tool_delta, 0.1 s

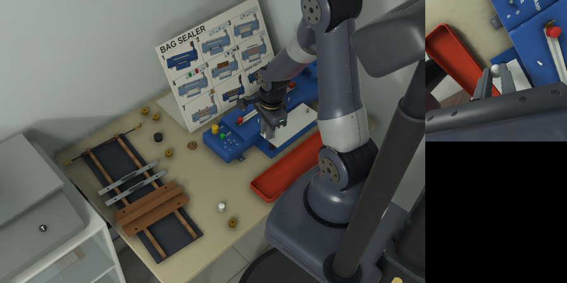R 156 1077 945, -1 100 0, -45 0 89, 17. Base. Camera 1185, 0 76 65, 100 0 0

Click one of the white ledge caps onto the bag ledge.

R470510504500499500483
